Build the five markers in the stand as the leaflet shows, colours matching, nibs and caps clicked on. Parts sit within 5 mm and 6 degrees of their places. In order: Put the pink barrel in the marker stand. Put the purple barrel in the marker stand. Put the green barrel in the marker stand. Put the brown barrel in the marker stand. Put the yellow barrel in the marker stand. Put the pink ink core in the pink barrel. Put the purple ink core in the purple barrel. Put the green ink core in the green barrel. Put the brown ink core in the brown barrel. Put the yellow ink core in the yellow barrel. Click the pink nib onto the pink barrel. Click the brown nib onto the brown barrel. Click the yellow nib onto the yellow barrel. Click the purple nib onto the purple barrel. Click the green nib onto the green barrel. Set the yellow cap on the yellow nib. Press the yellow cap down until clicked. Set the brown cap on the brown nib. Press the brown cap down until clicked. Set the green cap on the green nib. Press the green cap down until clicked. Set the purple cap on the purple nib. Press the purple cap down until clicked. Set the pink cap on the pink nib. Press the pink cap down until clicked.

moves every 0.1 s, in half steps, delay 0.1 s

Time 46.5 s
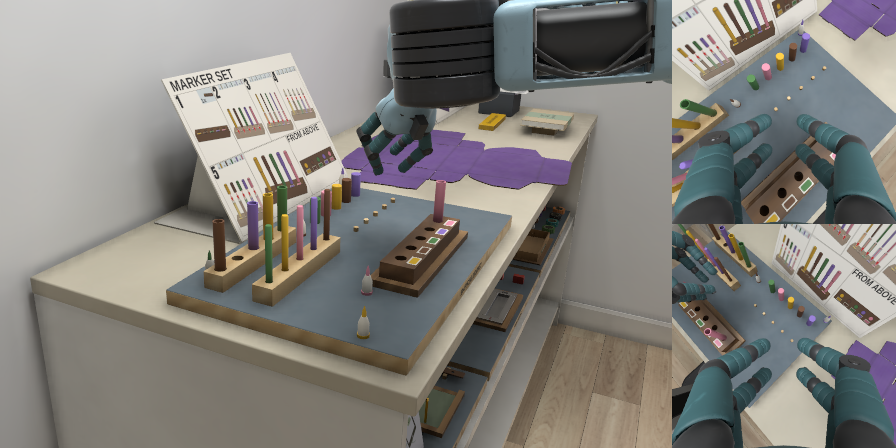C523 R550555547449584482468500595027t519478631i519522631m481522631r481478631e654525561 L518573493479584550592500539025t519521632i519479631m481479631r481521631e529520389

L368494446501490502500
L368496446501490502500
L368500446501490502500
L370504447501490502500
L375508450501490502500
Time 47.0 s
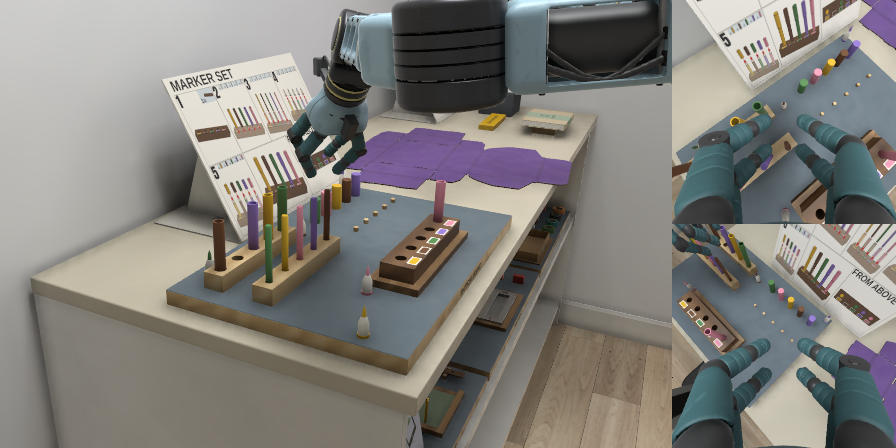C523 R550555547449584482468500595027t519478631i519522631m481522631r481478631e654525561 L495573485476584549590500544025t519521632i519479631m481479631r481521631e529520384

L386512453501492502500
L407520460501494502500
L432526470
L460526482
L481520491500498500500
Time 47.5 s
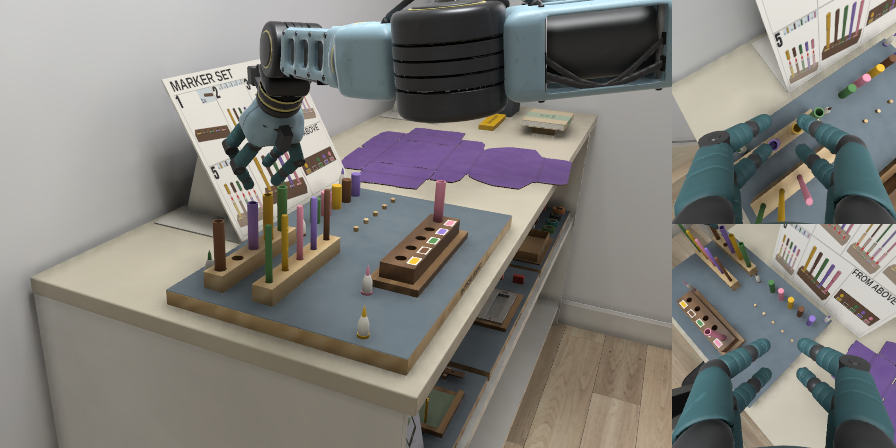C523 R550555547449584482468500595027t519478631i519522631m481522631r481478631e654525561 L475577477474584548588500547025t519521632i519479631m481479631r481521631e529523386

hold
L499506496
L501502498
hold
hold
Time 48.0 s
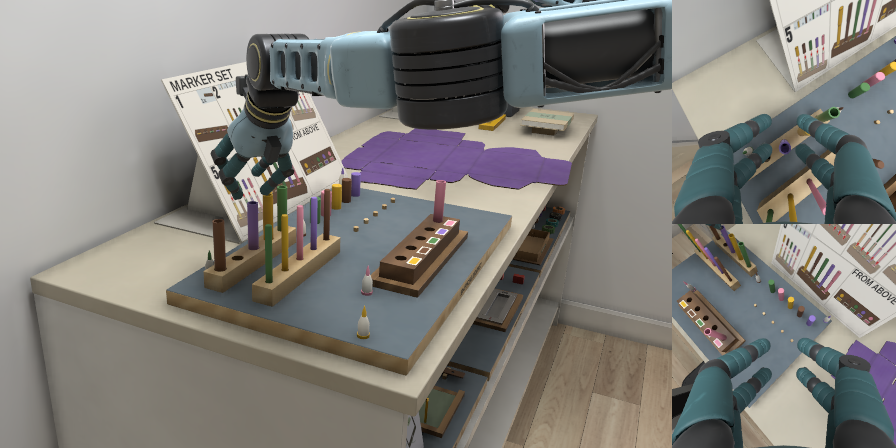C523 R550555547449584482468500595027t519478631i519522631m481522631r481478631e654525561 L474579477474584547588500548025t519521632i519479631m481479631r481521631e529523386

hold
hold
hold
L504498499
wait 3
L502510499
L502522501
L504532501
L504534499
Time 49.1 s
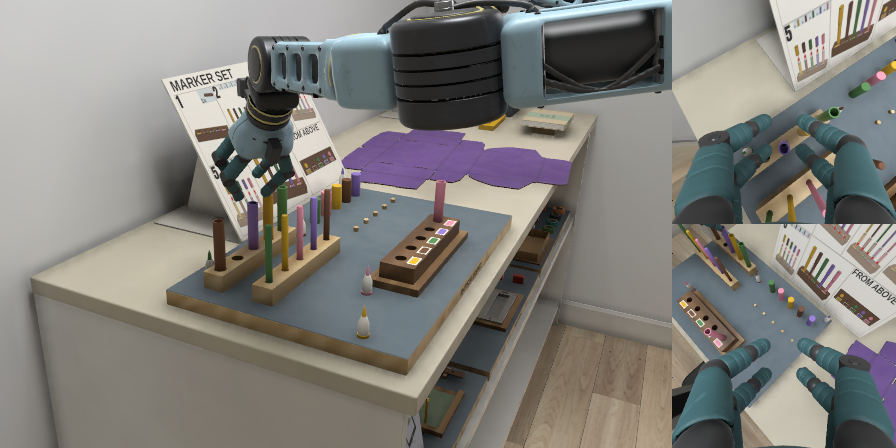C523 R550555547449584482468500595027t519478631i519522631m481522631r481478631e654525561 L474581477474584547588500548025t519521632i519479631m481479631r481521631e529524387

L504524499
hold
hold
hold
hold
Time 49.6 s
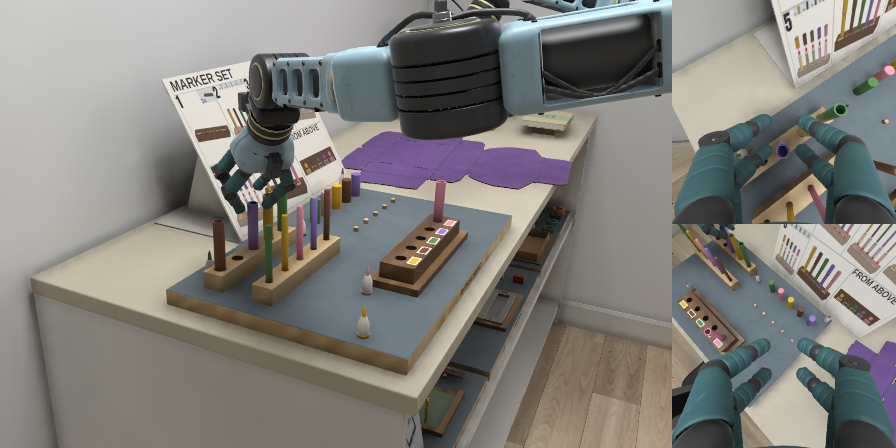C523 R550555547449584482468500595027t519478631i519522631m481522631r481478631e654525561 L474584478474584548588500548025t519521632i519479631m481479631r481521631e529526387

Lt500494500i500505500m500505500r500495500
hold
Lt500494499i500505500m500505500
Lt500494499i500505500m500505500r500495500
Lt500494500i500505500m500505500r500495500
Li500505500m500505500r500495500
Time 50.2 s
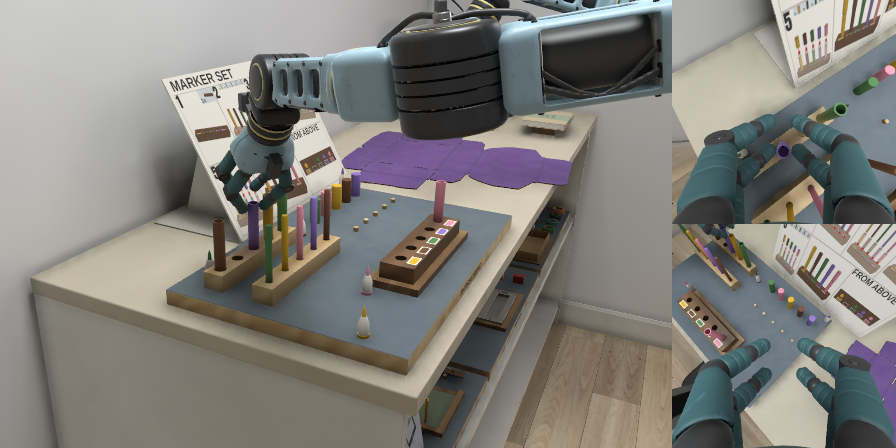C523 R550555547449584482468500595027t519478631i519522631m481522631r481478631e654525561 L474585478474584548588500548011t519513631i519485631m481485631r481515631e529526387

Lt500496500i500505500m500500499r500501500
Lt500495500i500505500m500500499r500501500
Lt500495500i500505500
Li500505500
L501496498t500499499i500502499m500502499r500496499
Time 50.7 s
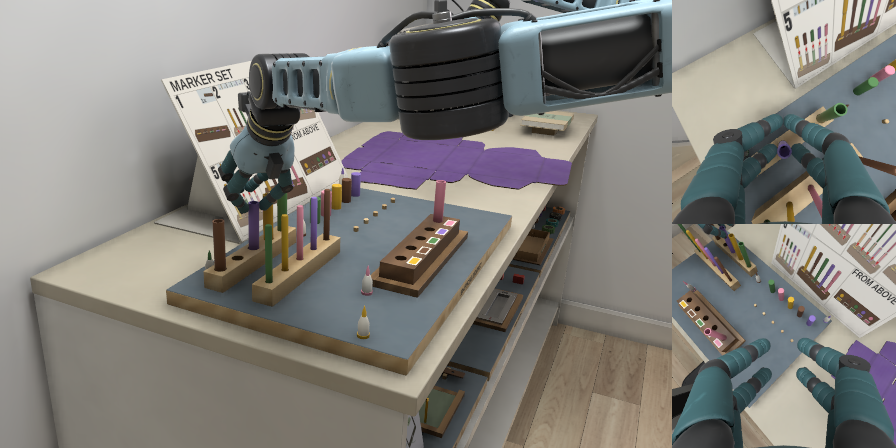C523 R550555547449584482468500595027t519478631i519522631m481522631r481478631e654525561 L474585478474584547588500548000t519506631i519492631m481485631r481516632e529526387

L501476498t500495497i500508496m500509497r500490496
L501448498t500497498i500504498m500505499r500493498e495472497
L506414498i500504498r500495498
L513388501t500498499m500504499
L530378505
